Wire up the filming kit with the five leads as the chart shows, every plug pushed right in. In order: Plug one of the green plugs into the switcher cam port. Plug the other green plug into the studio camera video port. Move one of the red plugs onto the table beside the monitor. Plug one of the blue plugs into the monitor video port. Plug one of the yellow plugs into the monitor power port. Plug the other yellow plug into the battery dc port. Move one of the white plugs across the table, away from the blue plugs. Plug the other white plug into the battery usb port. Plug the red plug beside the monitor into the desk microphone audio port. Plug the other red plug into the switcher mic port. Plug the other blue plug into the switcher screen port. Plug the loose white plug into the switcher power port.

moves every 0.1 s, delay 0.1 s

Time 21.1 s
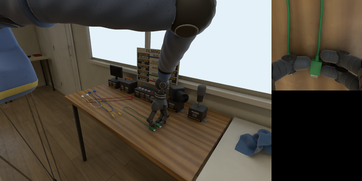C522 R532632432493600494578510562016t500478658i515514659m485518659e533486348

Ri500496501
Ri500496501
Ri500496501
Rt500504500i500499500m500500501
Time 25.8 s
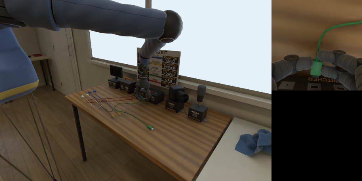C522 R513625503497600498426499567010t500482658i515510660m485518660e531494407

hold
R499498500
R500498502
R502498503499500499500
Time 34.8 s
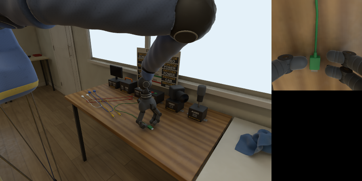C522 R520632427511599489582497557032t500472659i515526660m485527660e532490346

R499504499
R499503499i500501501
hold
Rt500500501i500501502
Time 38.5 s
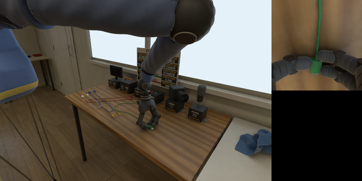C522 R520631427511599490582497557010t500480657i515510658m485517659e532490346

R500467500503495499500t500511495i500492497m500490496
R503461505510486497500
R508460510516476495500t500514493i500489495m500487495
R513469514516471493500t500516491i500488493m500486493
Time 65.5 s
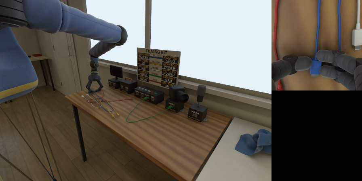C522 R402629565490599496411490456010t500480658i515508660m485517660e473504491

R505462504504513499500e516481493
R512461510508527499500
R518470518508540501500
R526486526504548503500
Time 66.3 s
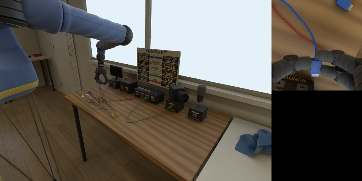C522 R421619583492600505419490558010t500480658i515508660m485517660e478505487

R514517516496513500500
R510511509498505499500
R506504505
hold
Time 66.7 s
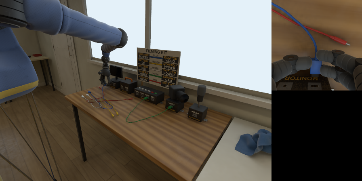C522 R426625588492600502427493568010t500480659i515508661m485517660e472508490

hold
hold
hold
hold
hold
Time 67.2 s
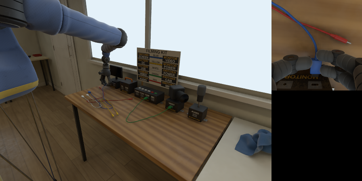C522 R426625588493600502427493568010t500480659i515508661m485517660e472508490

R499499500
hold
R498499500
hold
hold
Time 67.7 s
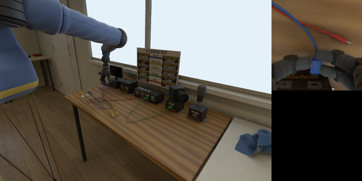C522 R426625588493600502427493567010t500480659i515508661m485517660e471508490

hold
R500498501501500500500
R502497503
R503497503501500501500
R502497504502500501500
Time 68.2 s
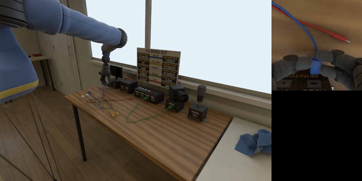C522 R427625589492600503427492567010t500480659i515508661m485517660e472508490

R502498503
R503498503
R503498504
R503499504
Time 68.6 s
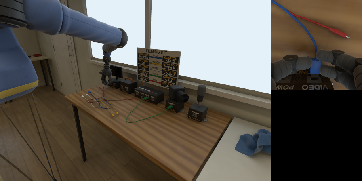C522 R428624591492600505427491567010t500480659i515508661m485517660e472508490

R502499503
R502499503
R503498504
R504498506
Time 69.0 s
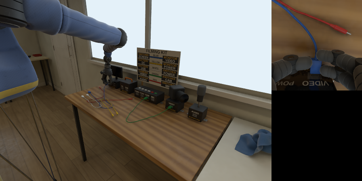C522 R429624592492600504427491567010t500480659i515508661m485517660e471508491

R498499499
hold
hold
hold
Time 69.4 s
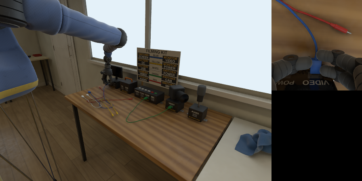C522 R430624592492600505427491567010t500480659i515508661m485517661e472508490

hold
hold
R499499500
R500499501
R501498503
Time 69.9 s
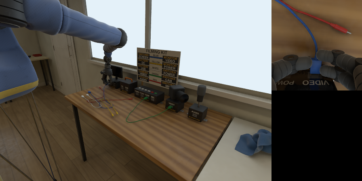C522 R430624592492600505427491567010t500480659i515508661m485517661e472508490

R503498504
R504499505
R505499506
R505498507
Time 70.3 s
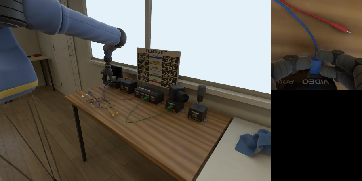C522 R431624593492600505427491567010t500480659i515508661m485517661e471508491

R504499505
R505498506
R507498508
R508498509
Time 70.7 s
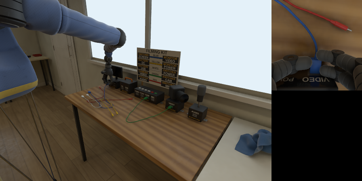C522 R431624594492600504426491567010t500480659i515508661m485516660e470508492

hold
R499499500
hold
hold
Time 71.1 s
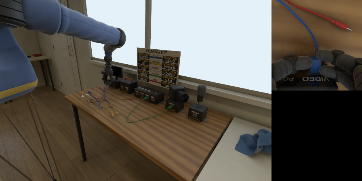C522 R431624594492600505427491567010t500480659i515508661m485516660e470508491

hold
hold
hold
R499498499500500500500
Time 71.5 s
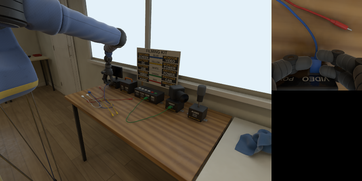C522 R431624594492600505426491567010t500480659i515508661m485516660e471508491

hold
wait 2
Rt500518490i500485491m500485493
Rt500514492i500490493m500489494
Rt500504496i500503496m500498497
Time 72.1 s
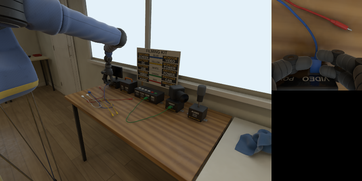C522 R431624594492600505426491567010t500480659i515508661m485516661e471508491

Rt500496499i500514499m500507499
Rt500493500i500516499m500508499
Rt500493501m500508500
Rt500496501m500506501
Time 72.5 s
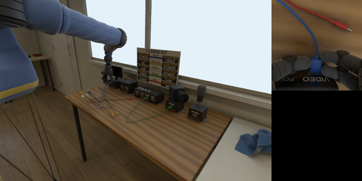C522 R431624594492600505426491567024t500476658i515521660m485522659e471508491

Rt500499500i500502500m500504501
hold
R499496500t500501500
R499493500t500503500i500498500m500499500
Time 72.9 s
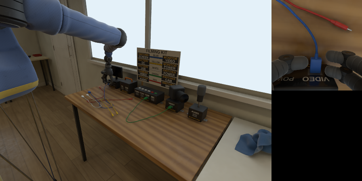C522 R431624594492600505426491567030t500473659i515525660m485527660e471508491

R496487497i500499500m500499500
R493481493t500505498i500497499m500496498
R490475489503498501500t500508496i500494497m500493497
R489470485508495503500t500509496i500493497m500492497
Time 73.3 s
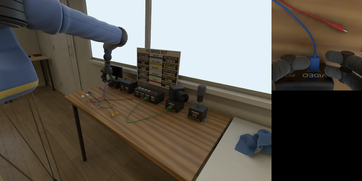C522 R429618592492599506426490567024t500478658i515523659m485524659e476505488

R492472479512491504500t500496501i500501501m500501501
R497476474515488504500t500494503m500501502
R500481470517486504500i500503502
R504487467518484502500i500501501m500500501e551506442
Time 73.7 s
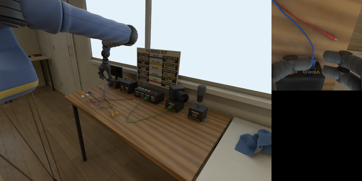C522 R426607583486596523418475552022t500477658i515522659m485522659e497505470

R508494464520481500500e549506437
R510497462521480499500e547503433
R512499460522479495500e542503432
R513499460523476491500
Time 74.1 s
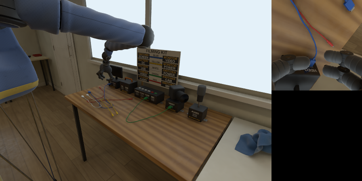C522 R430604568478587545408467519023t500476658i515522660m485522660e516505443

R514501461523475488500
R514502461521474484500
R514501461518474480500
R514501461517474478500e516494452
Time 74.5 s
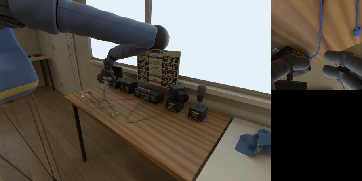C522 R436605551475575561404489475023t500476658i515522660m485522660e526506418

R514501460515473476500
R514500459512473473500
R514500458510473471500
R514500458510472470500
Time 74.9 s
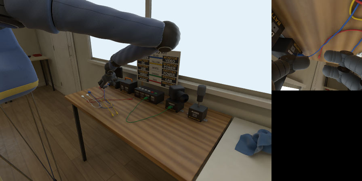C522 R442605534478572566426531441023t500476658i515522660m485522660e532502400

R514501459509472470500
R514501459508473470500e506489462
R513500460507474470500e506488462
R513500460507474471500e503490461
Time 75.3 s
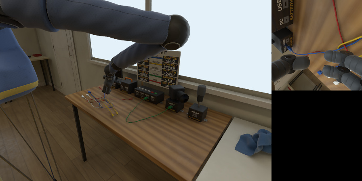C522 R449605516483572567477563426023t500476658i515522660m485522660e534497383

R513500461506474471500
R513499462505475471500
R512500463504476471500
R512500462503475471500
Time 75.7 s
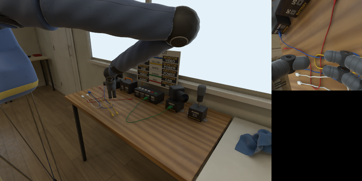C522 R455605499489573567534566433023t500476658i515522660m485522660e534494367

R514500460500471468500
R515500456496468465500
R513502460490466467500
R511506466484466471500e503486502
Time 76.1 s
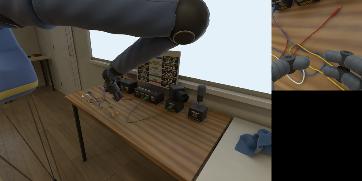C522 R462606479497580560589530465023t500476658i515522660m485522660e533489353

R509511473480467475500e504488529
R507516481476468481500e506489554
R506519488472470486500e506496572
R504518495472475491500
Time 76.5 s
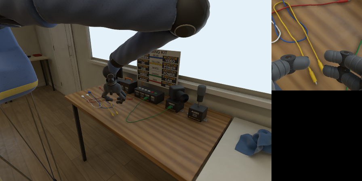C522 R465612469499594535600500504023t500476658i515522660m485522660e535486371

R501516499474480495500
R499510502479486497500
R498505502486492498500
R499501501492496499500
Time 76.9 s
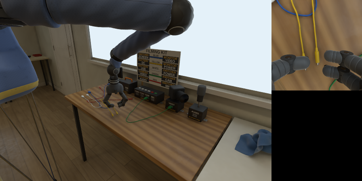C522 R466619468499600504595500531023t500476658i515522660m485522660e534486396

hold
hold
hold
hold
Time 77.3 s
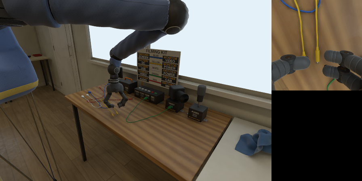C522 R466620468499600499594501533023t500476658i515522660m485522660e534485400

hold
R498499500
R499499500
R499499500
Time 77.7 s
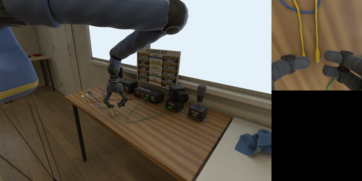C522 R466620468500600499594501533023t500476658i515522660m485522660e534486400

hold
hold
R499503499t500501500
R500508499500500502500t500503499i500498499m500498499
R501513499499500504500t500501500i500500501m500500501
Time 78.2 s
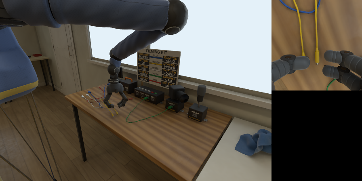C522 R466621468499600499594501533023t500477658i515522660m485522660e534487399

R502516499499499506500t500502500i500499500m500499500
R501517499499499504500t500503499i500497499m500497499
R500515500500500502500t500504498i500496498m500496498
R499512500t500499501i500500501m500500501e499503502
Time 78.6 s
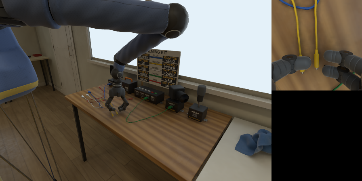C522 R467629468493600497594508534017t500480657i515520659m485520659e534490398

R498510499i500501501m500501501e499503502
R499506500
R499503499m500501500
Ri500501501
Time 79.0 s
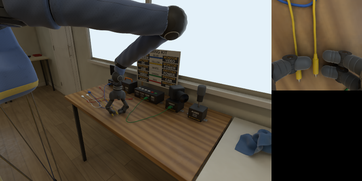C522 R467632468493600498594508534018t500479659i515519659m485519659e533491399

Ri500502501
Rt500499500m500502502
Ri500502502
Ri500503502m500503502
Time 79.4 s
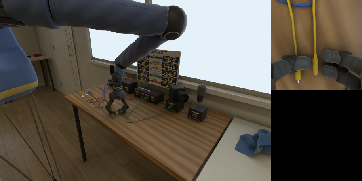C522 R467632468493600498594508534018t500478658i515519659m485519659e533491399

hold
Rm500503503
Ri500503502
Ri500503503m500504504
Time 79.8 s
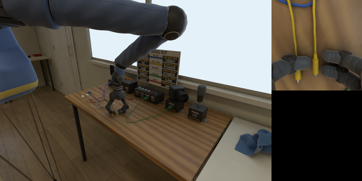C522 R467632468493600498594508534019t500478658i515519659m485519659e533491399

hold
R499503499i500504503
R499505499t500501501i500502503m500503503
R499506499t500505500i500496501m500497501
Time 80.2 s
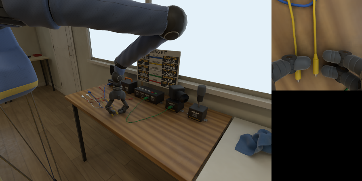C522 R467632468493600498594507534019t500478658i515519660m485519659e533491399

Rm500496501
R498506499t500505500i500496501m500496501
Rt500504500i500496501m500497501
Rm500497501
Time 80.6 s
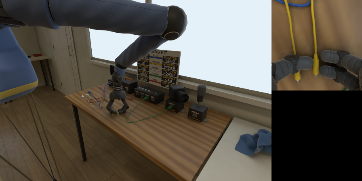C522 R468633468493600498594507534008t500484658i515514658m485515658e533491399

Rt500498500i500497502m500497502
Ri500497502m500502502
Ri500497502
Ri500497502
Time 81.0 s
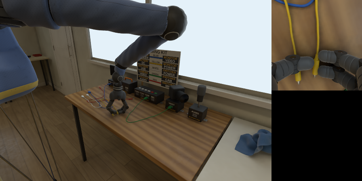C522 R468633468493600498594507534006t500483658i515511658m485513658e533491399

Ri500497502
Rt500504499i500500501m500500502
Rt500510496i500497498m500495499
Rt500515492i500492496m500490497
